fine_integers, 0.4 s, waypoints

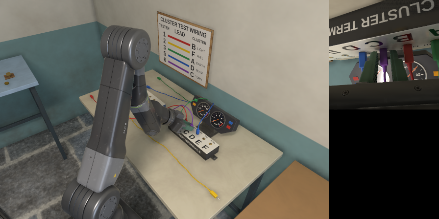R 585 51 65, 69 -36 -63, 47 89 0, 19. Base. Camera -34 -382 761, 57 54 -62, 68 -74 -2
58535,5064,6491,5403,21941,-2630,1916,0,0,0

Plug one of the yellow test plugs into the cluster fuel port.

57364,5600,7515,5313,21983,-2690,2619,-4,16,0
